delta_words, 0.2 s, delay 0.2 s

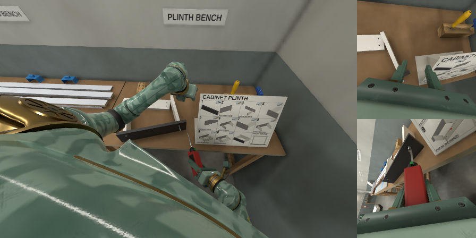R 77 595 170, -53 43 73, 75 65 15, 42. L 47 416 430, 30 85 43, 91 -12 -39, 47. Base. Head 33 54. Camera 670, 0 81 58, 100 0 0

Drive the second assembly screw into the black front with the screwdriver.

R left 23 down 16 away 4 tipaway 0 close 10 L left 39 down 58 away 53 tipnear 6 ccw 19 tipleft 4 open 5 B500500500
